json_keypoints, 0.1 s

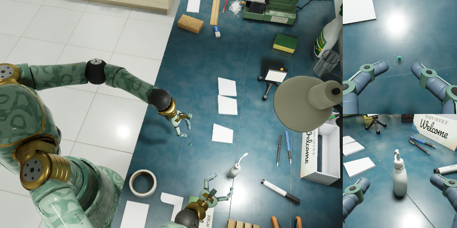R 470 -412 125, 94 23 -24, 24 -97 0, 52, tips 0 -32 96, 0 31 97. L 485 -195 96, 31 -46 -83, -83 -56 0, 19, tips 0 15 96, 0 -15 97. Camera 200 -547 991, 27 42 -87, 84 -54 0
{"right": {"points": [356.9, -439.6, 154.0, 461.1, -376.5, 124.8, 478.6, -446.5, 125.1], "thumb": [0.0, -31.8, 96.0], "index": [0.0, 31.3, 96.6]}, "left": {"points": [447.8, -139.9, 195.4, 469.0, -206.2, 95.8, 501.5, -184.3, 95.8], "thumb": [0.0, 15.2, 96.5], "index": [0.0, -14.9, 96.9]}}

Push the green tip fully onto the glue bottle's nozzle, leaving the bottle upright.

{"right": {"points": [374.4, -441.5, 131.3, 474.0, -373.1, 97.9, 495.2, -442.4, 97.9], "thumb": [0.0, -31.9, 96.0], "index": [0.0, 31.5, 96.6]}, "left": {"points": [454.4, -151.4, 170.0, 475.9, -217.9, 70.5, 508.3, -196.0, 70.6], "thumb": [0.0, 15.3, 96.5], "index": [0.0, -15.4, 96.7]}}
